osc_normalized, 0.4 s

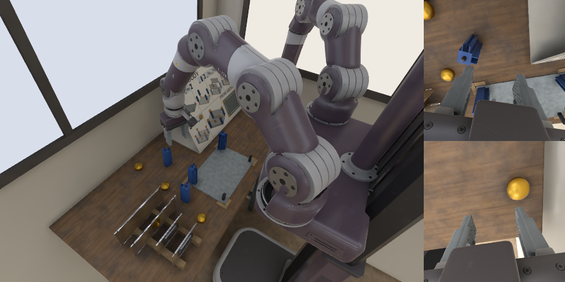R 274 -407 53, 0 0 -100, 1 -100 0, 58. L 497 35 134, 0 -1 -100, -36 -93 1, 58. Base. Camera 66 523 756, 35 -62 -70, -84 -54 5

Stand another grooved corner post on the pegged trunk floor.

[0.000, 0.000, 0.000, 0.000, 0.000, 0.000, -0.23, 0.138, 0.202, -0.063, 0.003, -0.004, -0.123, -0.22, 0.000, 0.000, 0.000]
